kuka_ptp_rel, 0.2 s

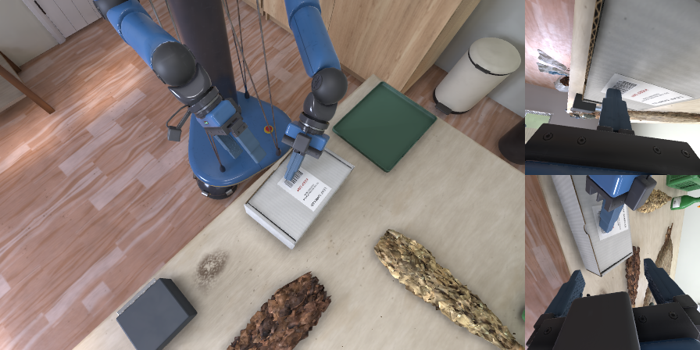R joints -4 -22 128 11 -62 -105, 445 -154 912, 68 21 -70, 67 21 71, 94. L joints -23 6 86 31 -59 -48, 512 -74 821, 32 -62 -72, 89 46 0, 0. Torso joints 701. Base. Camera 700 -264 1440, -33 19 -92, 54 84 -2

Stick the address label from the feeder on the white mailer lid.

R: PTP_REL {A1 0.06, A2 -0.04, A3 0.04, A4 0.06, A5 0.01, A6 -0.06}
L: PTP_REL {A1 -0.14, A2 -0.20, A3 -0.48, A4 0.13, A5 0.66, A6 -0.28}
L: GRIP(0.5)
